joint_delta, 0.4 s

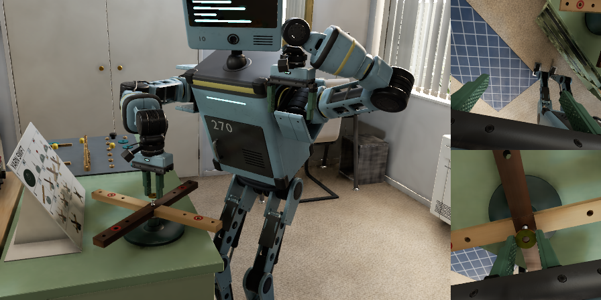R joints 117 -3 -94 61 -85 88 53, 551 54 124, 1 0 -100, 17 -98 0, 31. L joints 166 71 -101 118 -54 115 -126, 320 351 368, 0 -1 -100, 0 -100 1, 110. Torso joints 437. Base. Camera 1346 941 643, -75 -59 -31, -62 78 1

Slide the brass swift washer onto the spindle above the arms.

R488489494474493490485490 B500500500
